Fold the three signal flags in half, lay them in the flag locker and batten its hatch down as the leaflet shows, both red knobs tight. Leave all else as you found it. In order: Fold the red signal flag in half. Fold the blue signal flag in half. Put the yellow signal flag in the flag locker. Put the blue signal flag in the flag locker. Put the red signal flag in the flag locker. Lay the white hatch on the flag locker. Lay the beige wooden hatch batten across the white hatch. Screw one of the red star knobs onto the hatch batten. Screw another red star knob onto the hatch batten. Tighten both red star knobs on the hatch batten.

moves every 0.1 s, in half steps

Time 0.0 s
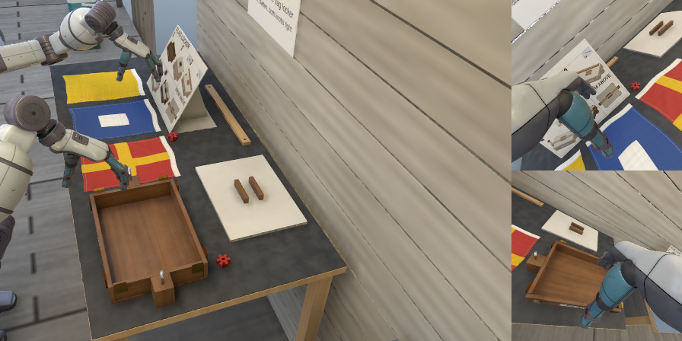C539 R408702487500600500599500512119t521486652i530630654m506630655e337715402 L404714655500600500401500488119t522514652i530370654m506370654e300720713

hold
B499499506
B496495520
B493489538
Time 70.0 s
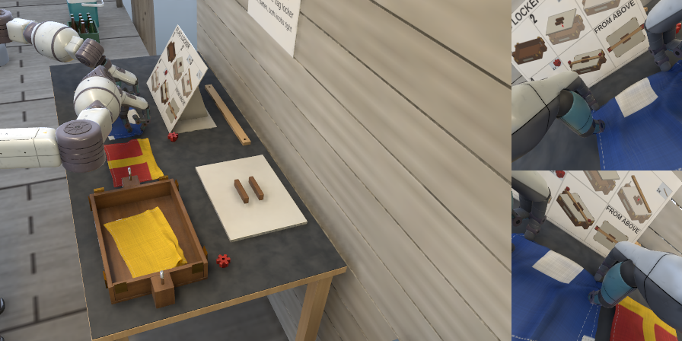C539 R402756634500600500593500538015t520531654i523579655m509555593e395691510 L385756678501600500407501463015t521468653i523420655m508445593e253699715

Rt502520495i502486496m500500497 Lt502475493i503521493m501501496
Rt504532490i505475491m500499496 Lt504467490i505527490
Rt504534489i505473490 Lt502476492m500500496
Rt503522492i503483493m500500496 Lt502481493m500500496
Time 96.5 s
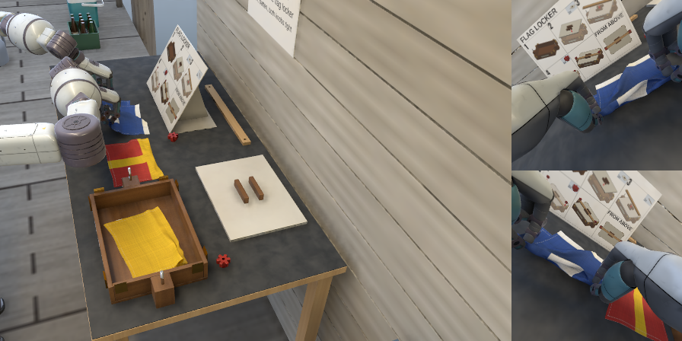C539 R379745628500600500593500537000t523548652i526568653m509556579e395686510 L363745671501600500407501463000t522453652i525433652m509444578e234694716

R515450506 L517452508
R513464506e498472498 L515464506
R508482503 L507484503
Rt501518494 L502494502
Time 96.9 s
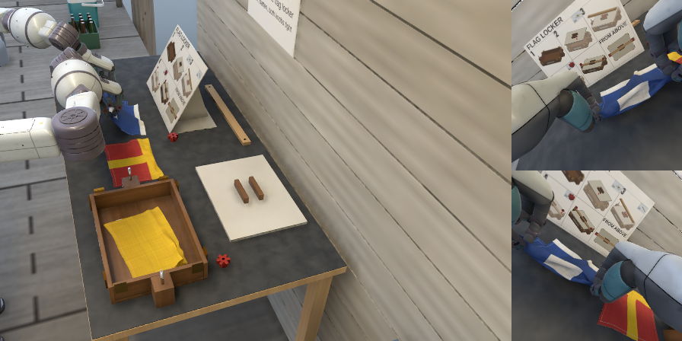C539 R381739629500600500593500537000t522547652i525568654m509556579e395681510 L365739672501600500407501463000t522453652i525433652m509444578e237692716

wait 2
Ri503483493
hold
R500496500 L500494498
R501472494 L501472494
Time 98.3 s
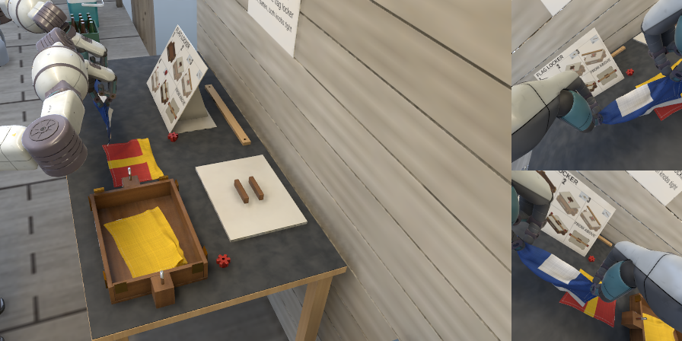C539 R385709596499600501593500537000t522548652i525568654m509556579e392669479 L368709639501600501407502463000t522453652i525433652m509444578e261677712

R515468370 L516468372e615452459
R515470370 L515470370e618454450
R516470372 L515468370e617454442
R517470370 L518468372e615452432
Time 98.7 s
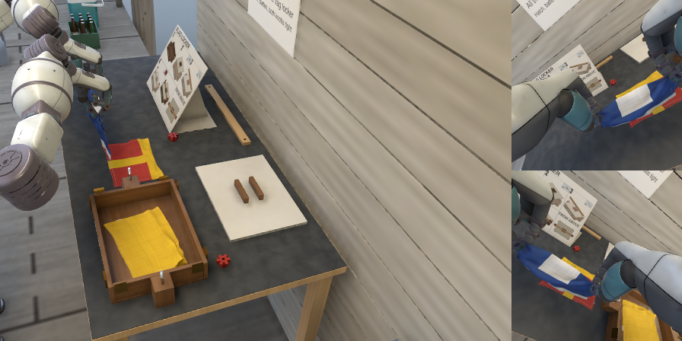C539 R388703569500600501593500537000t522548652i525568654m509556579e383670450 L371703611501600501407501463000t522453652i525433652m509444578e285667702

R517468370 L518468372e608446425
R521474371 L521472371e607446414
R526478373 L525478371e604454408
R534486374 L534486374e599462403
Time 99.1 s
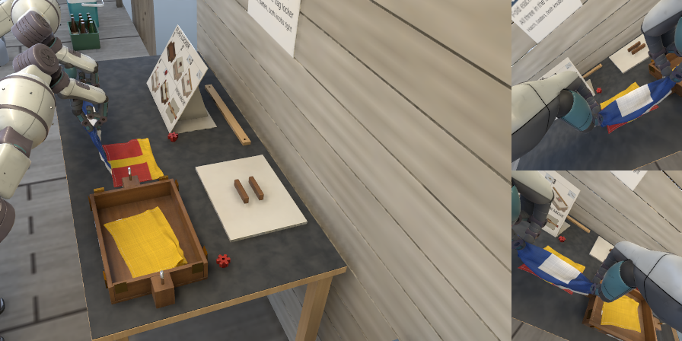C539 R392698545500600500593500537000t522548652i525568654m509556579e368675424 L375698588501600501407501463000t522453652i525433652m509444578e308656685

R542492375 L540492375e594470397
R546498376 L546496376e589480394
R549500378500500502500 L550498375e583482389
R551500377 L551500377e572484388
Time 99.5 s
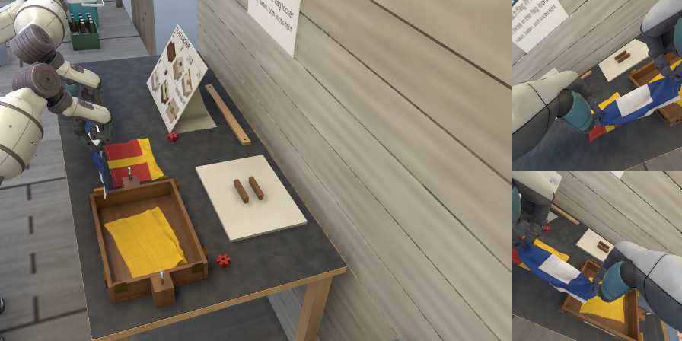C539 R403697515498600500593501538000t522548652i525568654m509556579e350682404 L386696557500600501407500463000t522453652i525433652m509444578e327651662

R551500377 L549500378e564486385
R549502378 L549502378e557490382
R549500378 L551500377e550492384
R550500375 L551500379e542492376
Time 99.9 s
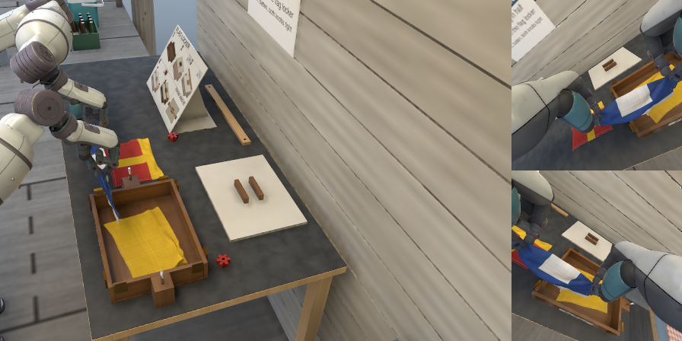C539 R414697489498600500593502537000t522548652i525568654m509556579e334688393 L396697531500600501407500463000t522453652i525433652m509444578e340648636

R549500378 L549500380e522468377
R546502386 L548500386e513466383
R542500399 L542498399e513484393
R533500422 L533498424e511500422
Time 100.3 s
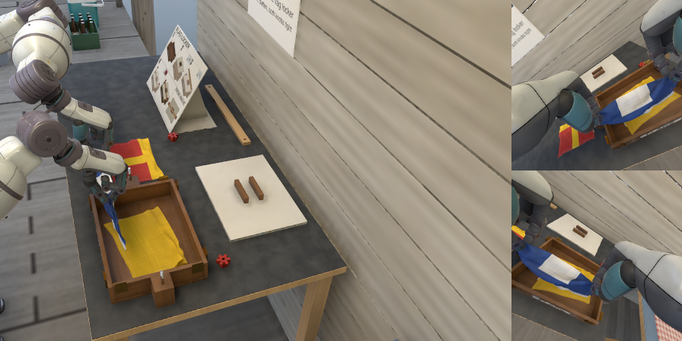C539 R422697467498600500593502537000t522548652i525568654m509556579e324691388 L405697510500600501407500463000t522453652i525433652m509444578e344644610

R523502448 L525500450
R510500474 L515498478
hold
hold
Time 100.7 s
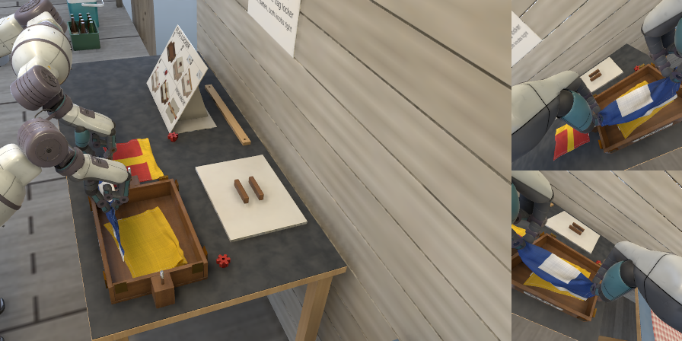C539 R425697460498600500593502537000t522548652i525568654m509556579e322692387 L408697503501600501407501463000t522453652i525433652m509444578e345644603

hold
hold
R502500500
hold
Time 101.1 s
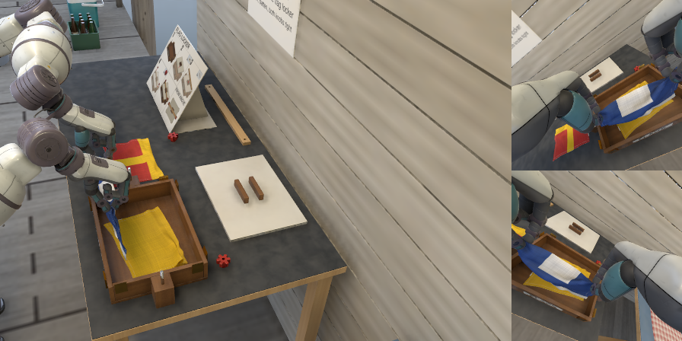C539 R425697460498600500593501537000t522548652i525568654m509556579e322692387 L408697503501600501407501463000t522453652i525433652m509444578e345644603

L500500500
hold
hold
hold
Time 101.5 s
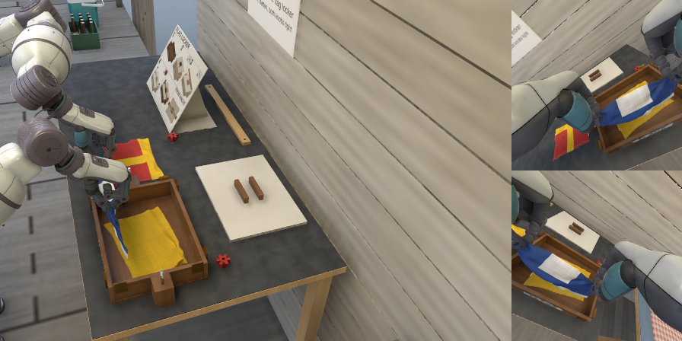C539 R425697460499600500593501537000t522548652i525568654m509556579e322692387 L408697503501600501407501463000t522453652i525433652m509444578e345644603

hold
hold
hold
hold
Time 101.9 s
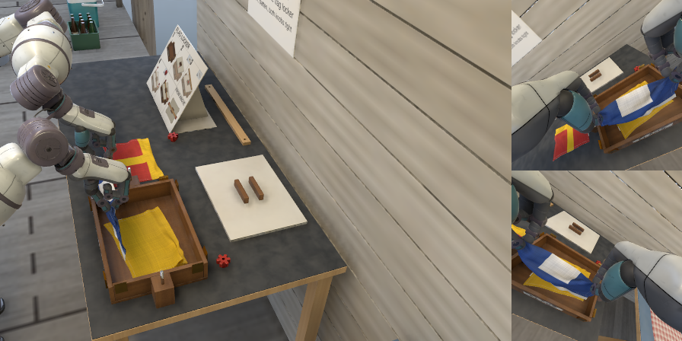C539 R425697460499600500593501537000t522548652i525568654m509556579e322692387 L408697503501600501407501463000t522453652i525433652m509444578e345644603

R500526500 L500526500
R500554500 L500554500
R502574500 L502574500e513530504
R504578501 L506576501e512530502
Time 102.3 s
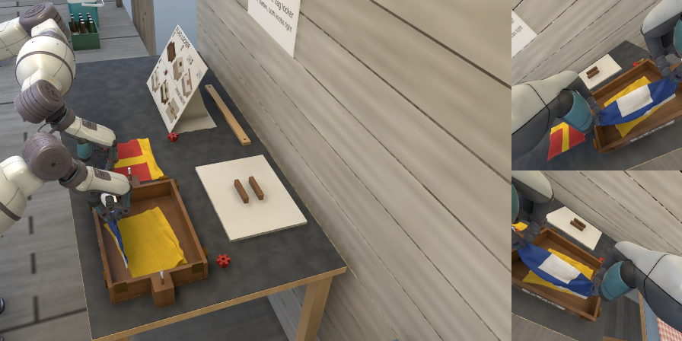C539 R425709460498600499593502537000t522548652i525568654m509556579e318693386 L408708503501600501407501463000t522453652i525433652m509444578e347649603

R513578506 L513578506e515538504
R526576510 L526576512e515540504
R543570518 L543570518e520560509
R554566522 L556566522e522576513
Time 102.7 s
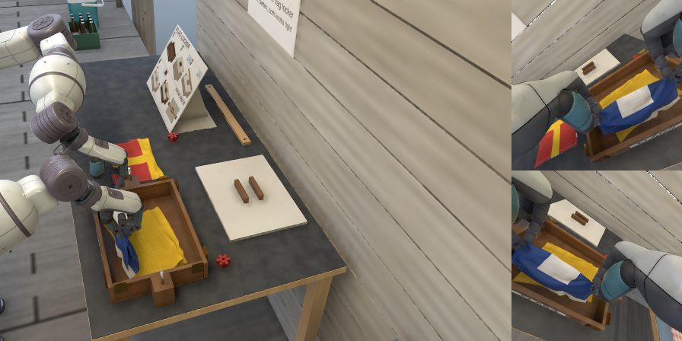C539 R432724463498600500593502537000t522548652i525568654m509556579e319694386 L415723506501600501407501463000t522453652i525433652m509444578e351658605

R560562525 L560564525e520574511
R560560523e526500510 L560562525e518580512
R560560523 L558560524e514574510
R560560523 L558560524e509560507
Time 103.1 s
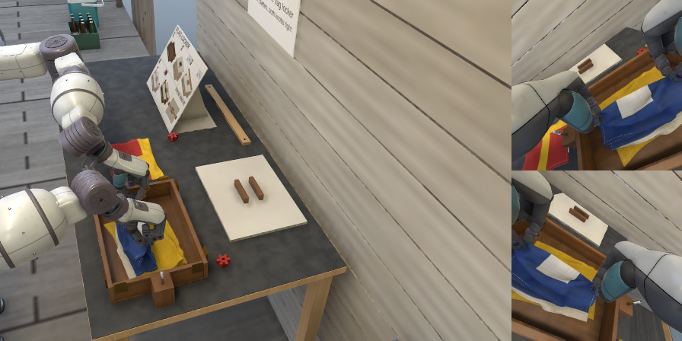C539 R445737468498600500593502537000t522548652i525568654m509556579e329693390 L428737511500600500407500463000t522453652i525433652m509444578e355675607

R560560525 L560560525e510568501
R558558524 L558560526e508570501
R550548521 L549550519
R537534515 L537534515
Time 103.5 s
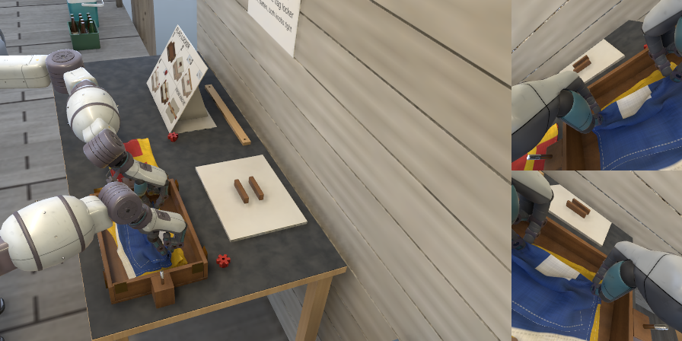C539 R456749473497600500593502538000t522548652i525568654m509556579e339694396 L439748515500600500407500463000t522453652i525433652m509444578e356687607

R517516508 L517518508
hold
hold
L500498500
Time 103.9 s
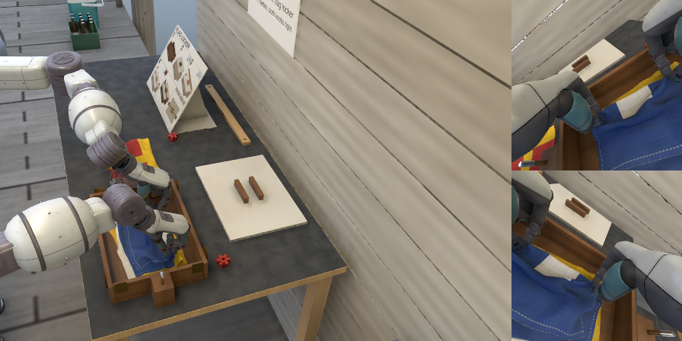C539 R457750473498600500593502537000t522548652i525568654m509556579e341694397 L440749516501600500407501463000t522453652i525433652m509444578e356689606

hold
Ri503484494 Li502513495
R500498500t500508497i501493497m500500502 L500498500t501494497i501504498m500500502
R500496500t499492500i499508500m500499509 L500496498t500508501i498489502m500501509
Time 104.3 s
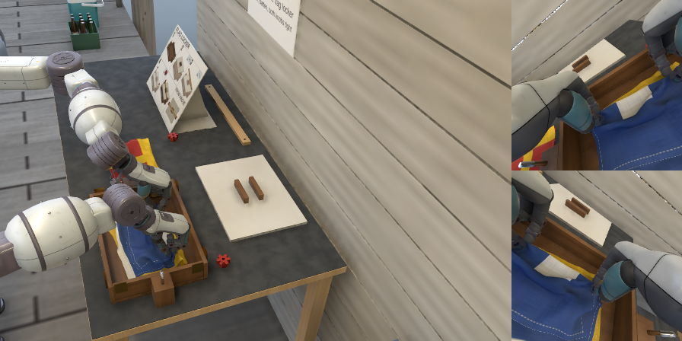C539 R457750473498600500593501537000t522548652i525569654m509555580e341694397 L441749516501600500407501463000t522453651i525433652m509444580e356689607

R500496500t499482501i497518501m500500509 Lt499517502i497480503m500504510
Rt499479501i497520501m500499506 L500498500t500519502i497479502m500501510
Rt500487501i499513501m500500503 Lt500512501i499488501m500500506
Ri500504500m499500503 Li500497500m500498504
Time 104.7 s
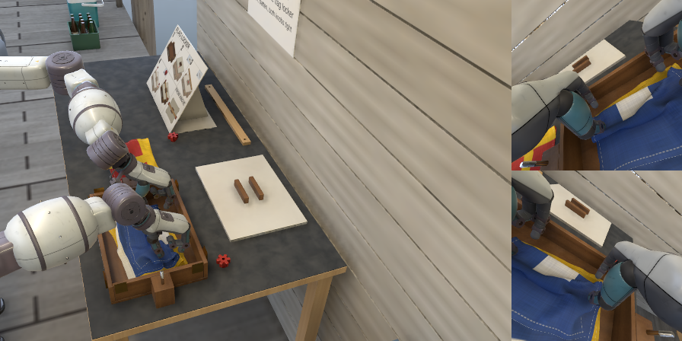C539 R457749473498600500593501537021t521529653i522587655m509554588e341694397 L441749516501600500407501463021t522470653i522413655m509446591e356689606

hold
R500494500m500500503 L500494500
R500472500 L500474500
R500446500m500500502 L500446500
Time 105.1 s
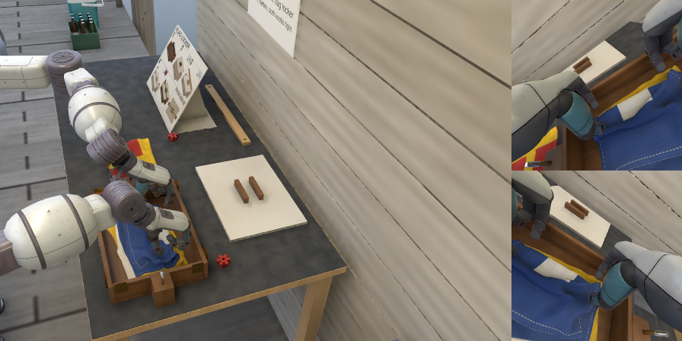C539 R458746473498600500593501537022t521528653i523588655m509554592e341694397 L441745516501600500407501463022t522472653i523413655m509445593e356688606

R500414500 L498412500e497452496
R497396507 L495394507e494440503
R487396532 L487396532e489444534
R477416566e525478517 L477418564e486456567
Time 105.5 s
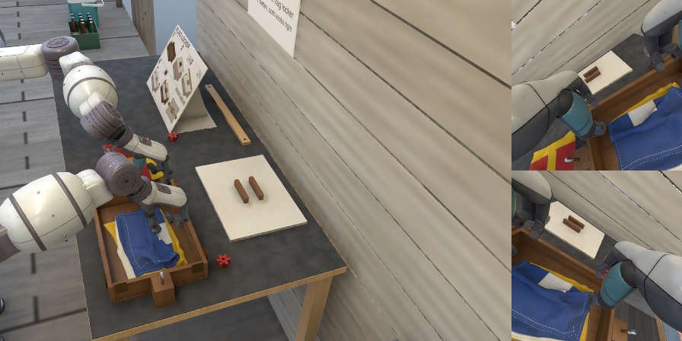C539 R456725477499600500593501537022t521528653i523588655m508555592e343692398 L439725520501600501407501463022t522472653i523413655m509445593e355677609

R468454598498502500500e531480522 L470454599e480474598
R460484615e536486527 L463486619e473490619
R457502622e541492532 L460502623e466502626
R457500622e546490538 L458502624500502502500e460502623
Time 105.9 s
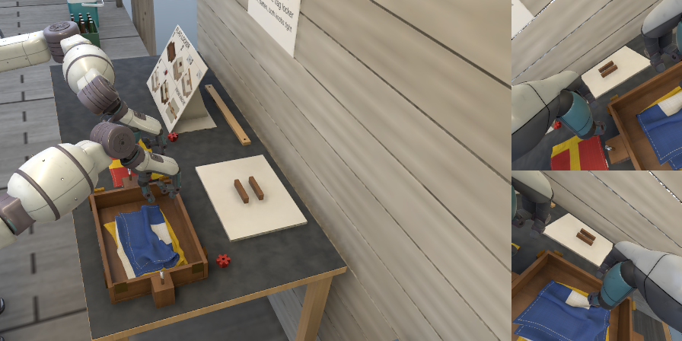C539 R447721502499600500593501536022t521528653i523588655m508555592e351688404 L431721544502600500407502463022t522472653i523413655m509445593e349674632

R457500620e549488543 L457500622e453506620
R457498620500502500500e554488551 L458502624e447508617
R457498622e557486556 L458502624e440508614
R457504622e558486562 L458506624500502502500e435510609
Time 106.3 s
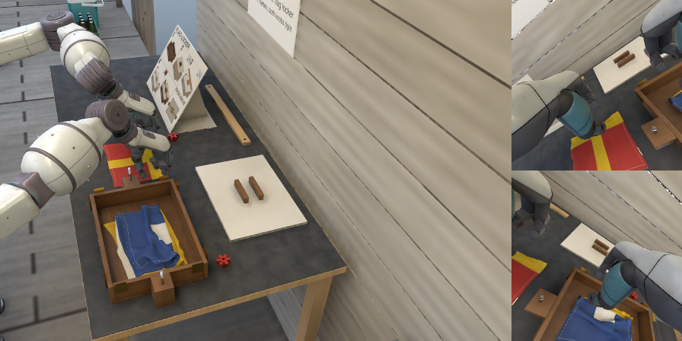C539 R438721527499600500594501535022t521528653i523588655m508555592e362686414 L422721570502600500407502464022t522472653i523413655m509445593e338675657

R457510620e558488566 L457510622e429512606
R458516615e557490568 L459520619e426514598
R459532609500502500500 L460536615e426526590
R464548600 L463548609e427534582
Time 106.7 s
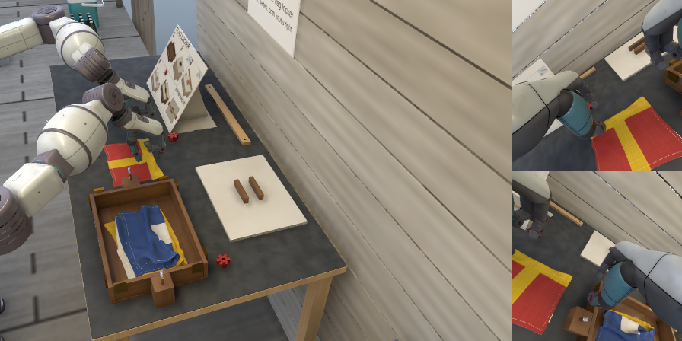C539 R429726551499600500594501535022t521528653i523588655m508555592e374684429 L413726595502600500406502465022t522472653i523413655m509445593e322678678

R470564583 L467562594e433536568
R477564566 L473564577
R483550547 L480550556
R486538530 L487536536
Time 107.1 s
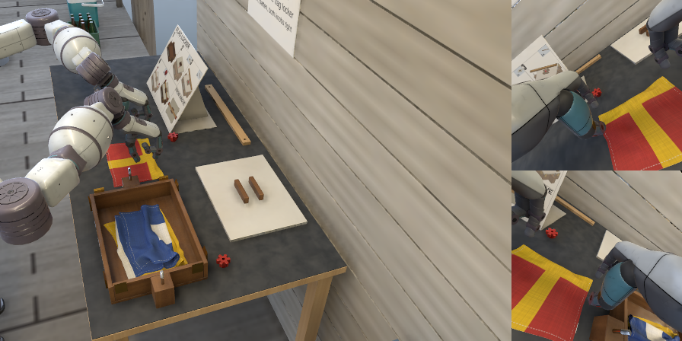C539 R425738565499600499594501534022t521528653i523588655m508555592e381687441 L408738610501600500406501465022t522472653i523413655m509445593e310686691

R494518515 L494514517
hold
L500500498
hold
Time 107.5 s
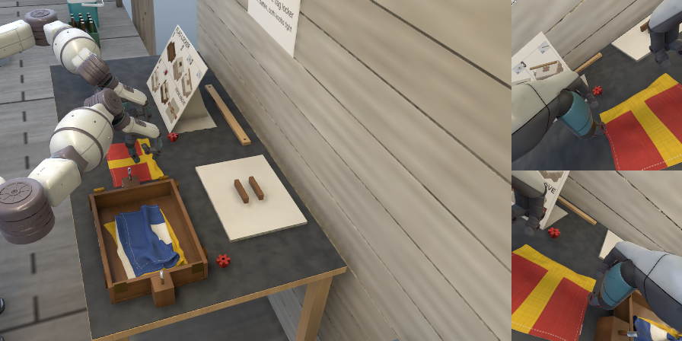C539 R424740566499600500594501534022t521528653i523588655m508555592e382688442 L408739611501600500406501465022t522472653i523413655m509445593e308688692

R502502502 L502504500
R513516508500498500500 L507516505
R522532513500496500500 L513532508500498500500
R529546516502496500500 L518546510500496500500e506518497
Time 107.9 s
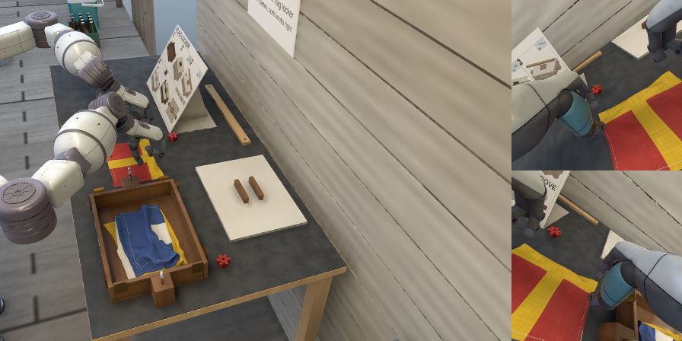C539 R428744568499600500593501536022t521528653i523588655m508555592e383689444 L409743612501600500407501464022t522472653i523413655m509445593e308690692

R529552516502496498500 L515554508500496500500e507520495
R518554512 L509554505e504524497
R507548507 L504548501e504524497
R502540502 L500538502
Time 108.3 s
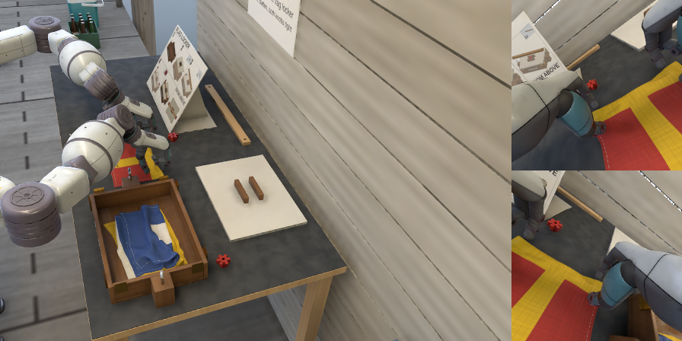C539 R431754570500600500593500537022t521528653i523588655m508555592e384694446 L411753613501600500407501463022t522472653i523413655m509445593e310694691

R502528500 L500530500
R500514500 L500514500
hold
hold
Ri499499500
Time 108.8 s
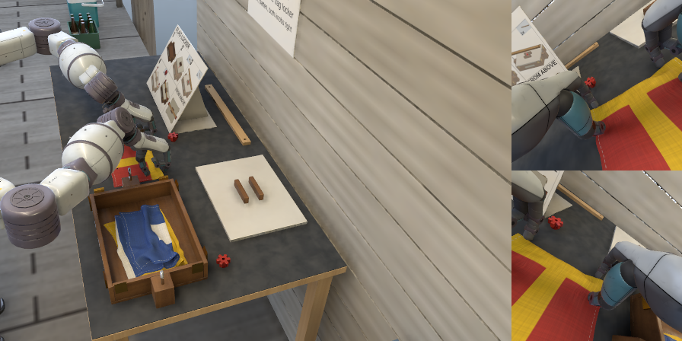C539 R431756570500600500593500537022t521529653i523588655m508555592e384696446 L411756613501600500407501463022t521471653i523413655m509445593e310696691

R502510500
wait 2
Rt500503500i500497500 Lt500497501i500504500
Rt501506500i501494500 Lt500493500i500508500
Rt500510500i501490500 L502508500502500498500t500490500i501510500
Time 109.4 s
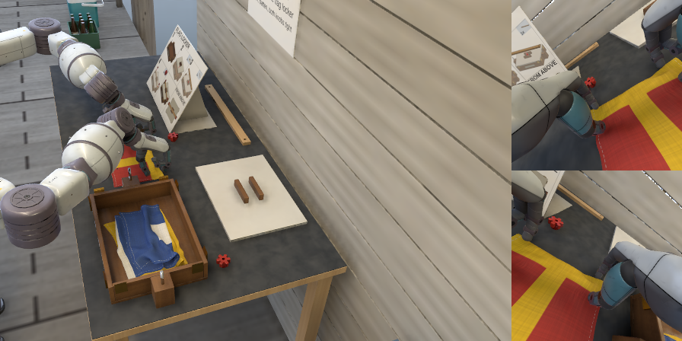C539 R431756570500600500593500538020t521530653i523585655m508555592e384696446 L411756613501600500407501463017t521469654i523418655m509445593e310696691

Rt500501500i501488500 Lt500498500i501506500
R504510499t501513497i501489497m500500499 Li501506500
Rt502526493i503480493m500499496 Lt502488497i502511497m500501499
Rt504535489i505475489 Lt502476493i503521492m500501496
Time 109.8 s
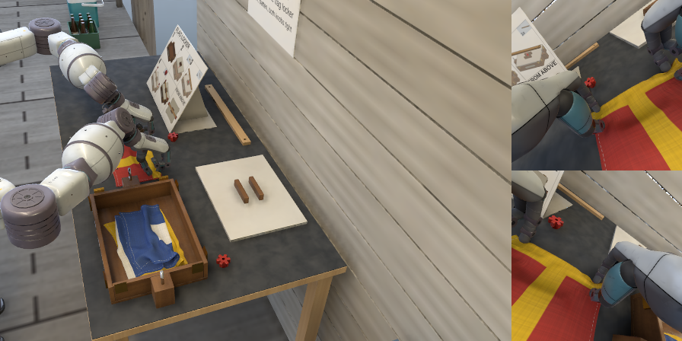C539 R431757570499600500593501537004t521538652i525570652m508554591e384696446 L411756613501600501407501463011t521467653i524426655m509445593e310696691

Ri503481492m500500496 Lt504467489i505526488
Rt503520493m500500496 Lt502478492i503518492m500500496
Rm500500496 Lt502482494i501515494m500500496
Ri503485494m500500496 Lm500500496
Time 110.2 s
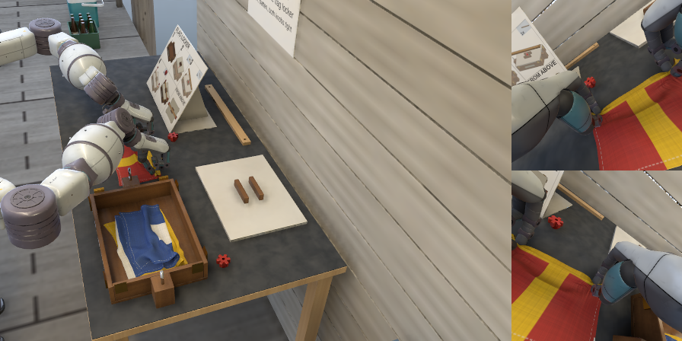C539 R431757570500600500593500537000t521547650i525566651m508554586e384696446 L411757613502600501407502463000t521454650i525434652m509446587e310696691

Rt503517494i503486495m500500496 Lt503484495i503514495m500500496
Rt502515495i502488496m500500496 Lt503487496i502512496m500500496
Rt502514496m500500496 Lm500500496
Rm500501497 Lt503486496i502513495m500500496
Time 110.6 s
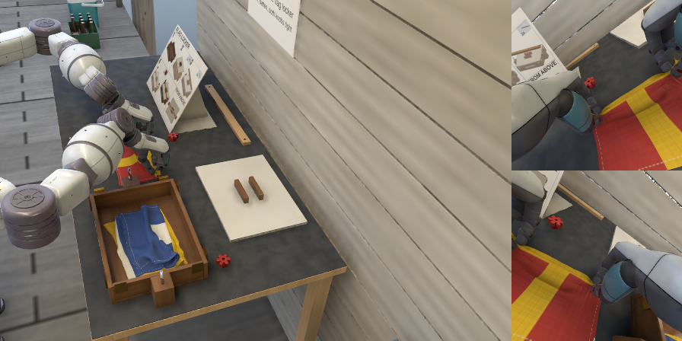C539 R431757570500600501593500538000t521547651i525566652m509554580e384696446 L411756613502600501407502463000t521454651i525435652m509446581e310696691

Li502514495m500499497
Rt502515495m500501499 Lt503485495
Lm500499499
Lt503484495m500499499
Li503515494
R502502500 L500502502
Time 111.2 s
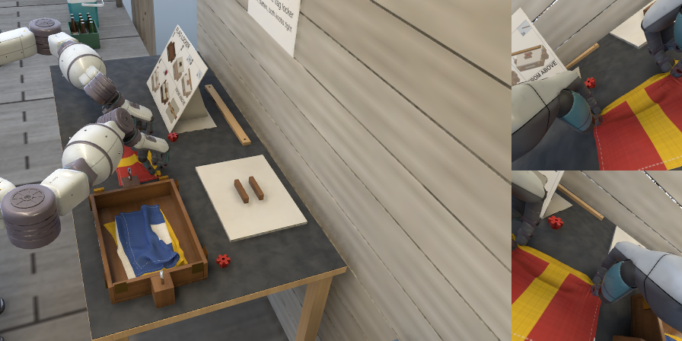C539 R431757570500600501593500537000t521547651i525567652m509556579e384696446 L411756613502600501407502463000t521454652i526435653m509444578e310696691

R502496500 L500496500
R502480500 L500480500t503483494
R500456502e500474500 L500456498
R498438502 L500438498
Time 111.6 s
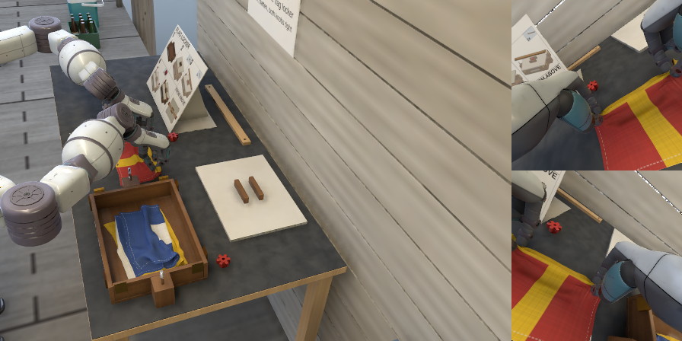C539 R431751570500600501593500537000t521547651i525567652m509556579e384694446 L412750613502600501407502463000t521454652i526435653m509444578e310694691

R496434503 L500436498e503462495
R498444502 L502444498e503468495
R500458502 L502456498e503474495
R500476500 L502474498
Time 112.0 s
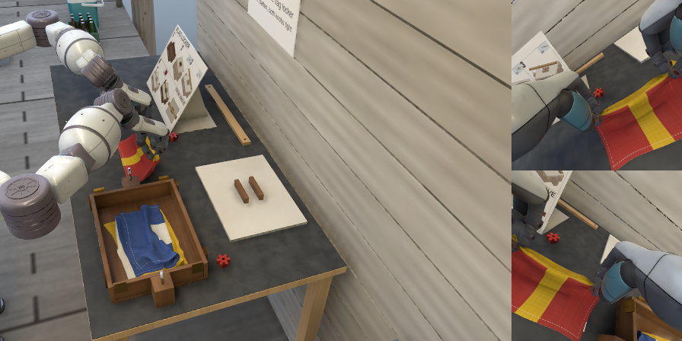C539 R431740570500600500593500537000t521547651i525567652m509556579e384688446 L412739612502600501407502463000t521454652i526435653m509444578e310688691

R502488500
L500498500
hold
hold
hold
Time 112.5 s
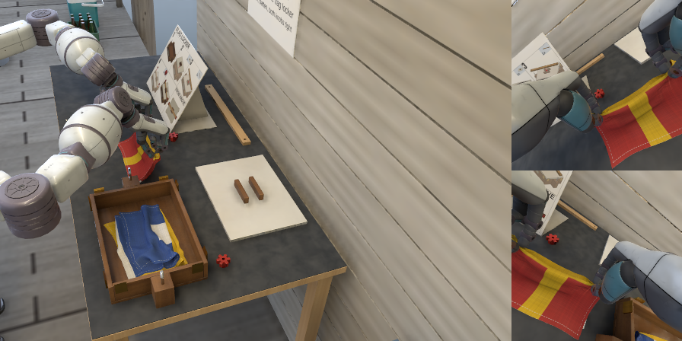C539 R431739570500600500593500537000t521547651i525567652m509556579e384688447 L412739612502600501407502463000t521454652i526435653m509444578e310687691

R482484488 L486484490
R464464477 L469462478
R444440464 L448438465
R430426454498500502500 L437426455500500502500e497454496
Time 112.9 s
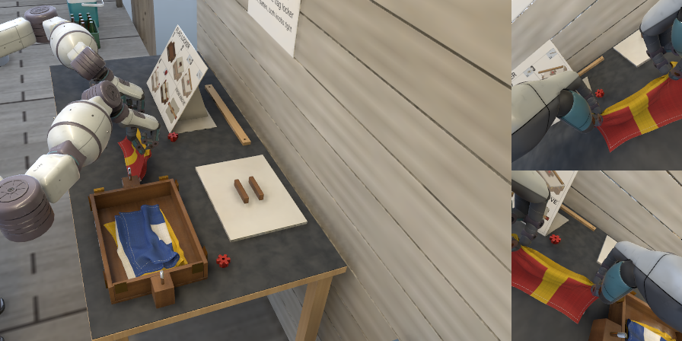C539 R422730565500600501593500537000t521547651i525567652m509556579e382686442 L404730607502600501407502463000t521454652i526435653m509444578e309684691

R423418447 L432420447e501444492
R424418440 L431416441e506444487
R429420432e477484469 L433418433e515446478
R432420425e450472435 L437418426e524446468
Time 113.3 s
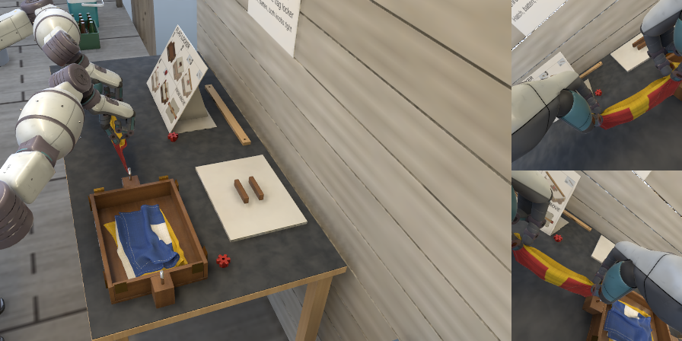C539 R407713552500600500593500537000t521547651i525567652m509556579e374680430 L389712595502600501407502463000t521454652i526435653m509444578e310672688

R439424416 L443424417e532440457
R448424407500500502500 L450428406e544440441
R470440393 L470438391e556440425
R495458383 L493456382e569450405
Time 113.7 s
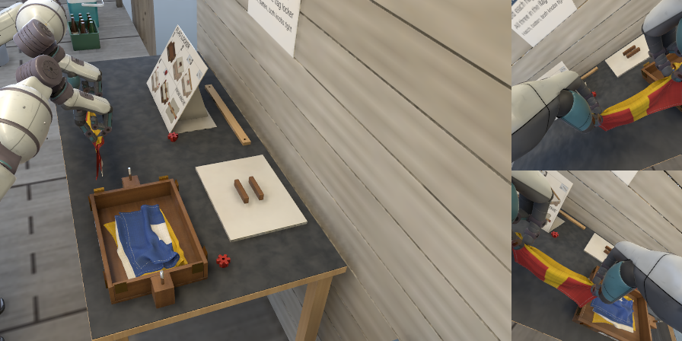C539 R398699532500600500593500537000t521547651i525567652m509556579e360677414 L380698574502600501407502463000t521454652i526435653m509444578e319660676

R520476378 L520476378e574464396
R538490377 L538492377498500502500e571474390
R547500380 L547500380e554454387
R549500382 L549498382e542446387
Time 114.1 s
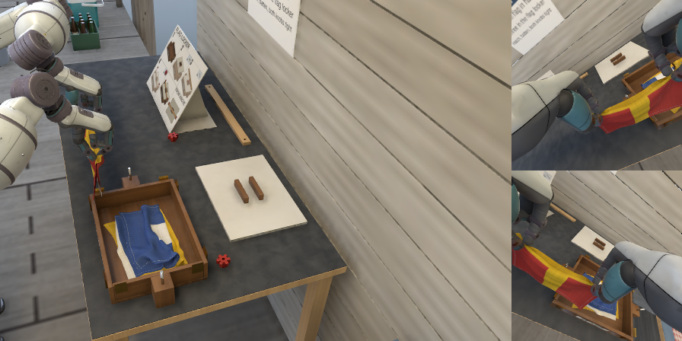C539 R406697506499600500593501537000t521547651i525567652m509556579e343684399 L389696549500600501407500463000t521454652i526435653m509444578e333652653

R547500380 L547496382e542464385
R547500380 L547500380e544488386
R549502382 L549502380e535482380
R550502384 L550500384e518462378
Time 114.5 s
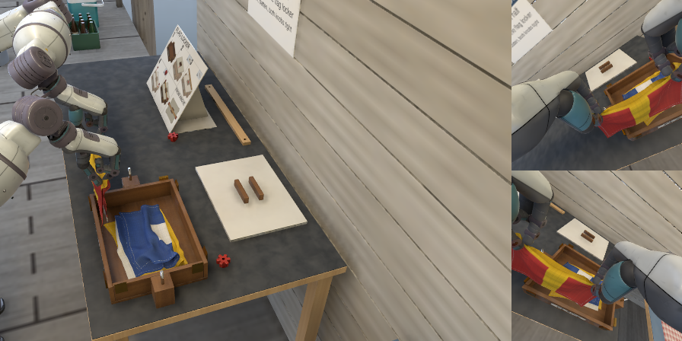C539 R416697480499600500593501537000t521547651i525567652m509556579e329690390 L398696523499600501407500463000t521454652i526435653m509444578e342646628

R542500391 L545498392e514472387
R536498404 L538496403e514492401
R530500427 L530502427e513506423
R523502450 L525502450e506504447
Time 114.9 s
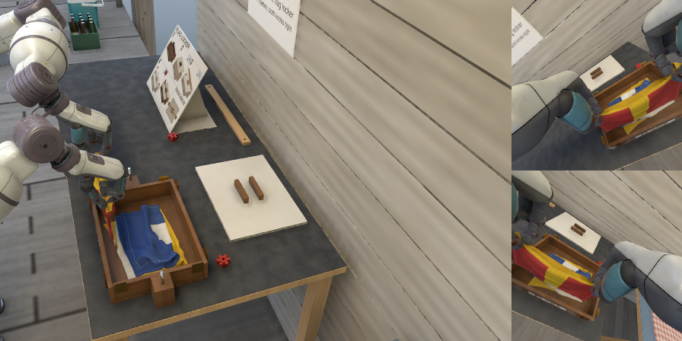C539 R423697461499600500593501537000t521547651i525567652m509556579e321693387 L406696504500600501407500463000t521454652i526435653m509444578e344643606

R513500476 L515500476e502502475
Le501502494
hold
L498500502500500498500
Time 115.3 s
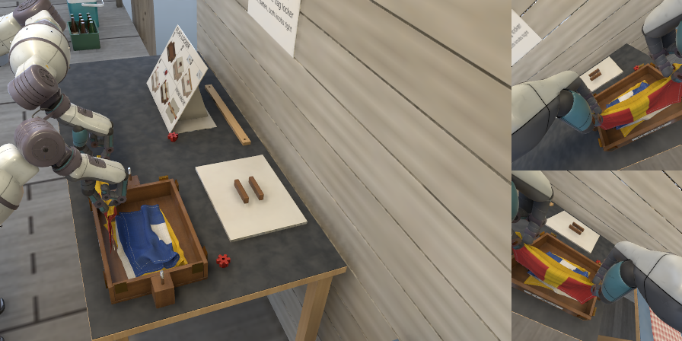C539 R424697460499600499593501537000t521547651i525567652m509556579e321693387 L407696503501600500407501463000t521454652i526435653m509444578e345643602

hold
hold
hold
hold
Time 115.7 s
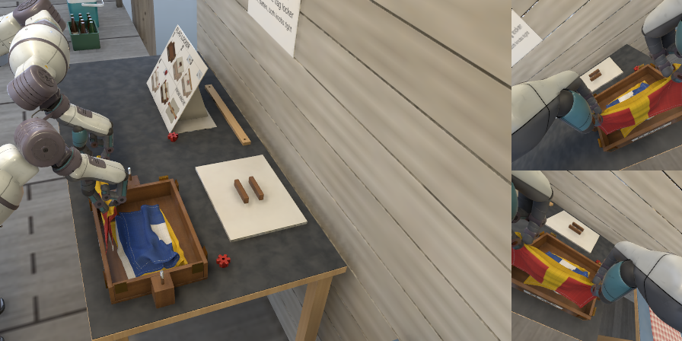C539 R424697459499600499593501537000t521547651i525567652m509556579e321693387 L407696502501600500407501463000t521454652i526435653m509444578e345643603

R500524500 L500524500
R500552500 L500552500
R502572500 L504572499
R506576501502500500500 L506576501e515534504
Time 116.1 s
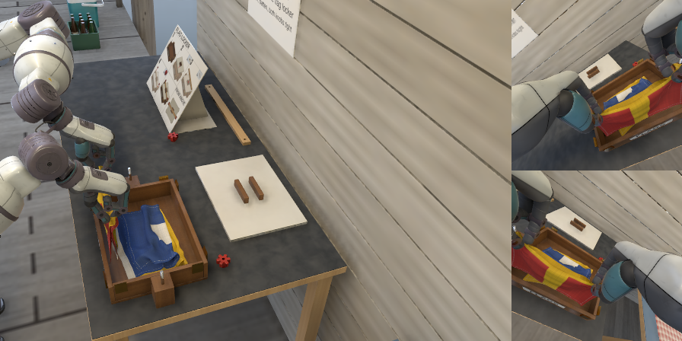C539 R424708460499600499593501537000t521547651i525567652m509556579e318694385 L407707502501600501407501463000t521454652i526435653m509444578e347648603

R517576508 L517576508e513532506
R528572514 L530572514e515538504
R543568520 L545568520e522564511
R556564522 L554564524e523576517
